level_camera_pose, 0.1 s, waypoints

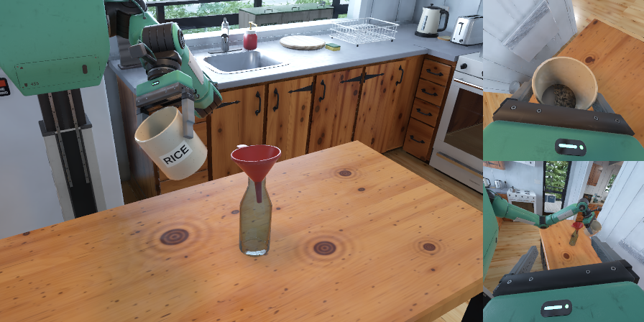R -638 182 904, 97 22 12, 20 -35 -91, 110. L -142 356 702, 9 71 -69, -85 42 32, 99. Camera 1646, 1 50 87, 100 -2 0
R341545476597522512520465409110 L465589426509571431415542532099

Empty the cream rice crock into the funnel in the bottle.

R341545476597522512520464409110 L475579428513574434424551541089
